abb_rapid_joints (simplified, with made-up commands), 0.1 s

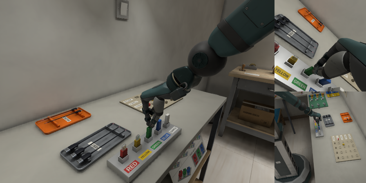R joints 94 11 128 3 0, 41 -483 84, 0 -3 -100, -7 -100 3, 0, tips 15 40 124, 17 51 126, 6 44 74. Torso joints 517. Base. Camera 385 -269 328, -74 -58 -35, -63 77 5
MoveAbsJ [94.0,10.5,127.6,3.0,0.2], v10, fine, tool0;
g_MoveTo 0.0;
Set_thumb [15.0,40.2,124.5];
Set_index [16.9,50.9,125.5];
Set_middle [5.9,43.9,73.6];
Set_torso [516.9];
Set_base [0.0,0.0,0.0];

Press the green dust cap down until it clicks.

MoveAbsJ [94.0,11.3,127.9,2.0,0.2], v40, fine, tool0;
g_MoveTo 0.5;
Set_thumb [15.0,45.2,122.8];
Set_index [17.4,46.0,124.0];
Set_middle [6.7,43.9,71.2];
